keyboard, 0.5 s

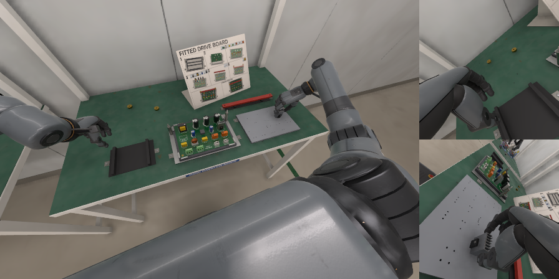R 381 535 547, -5 98 17, -99 -3 -12, 23, tips 17 19 123, 26 74 125, 6 44 75, -13 40 67. L -387 429 291, 0 100 0, 31 1 -95, 35, tips 17 -21 124, 26 -72 125, 6 -72 125, -13 -40 66. Base. Head -21 56. Camera 578, 0 83 56, 100 0 0

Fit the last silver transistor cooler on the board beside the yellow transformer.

R> f1 x8 thumb 0 5 0 index 0 -4 0
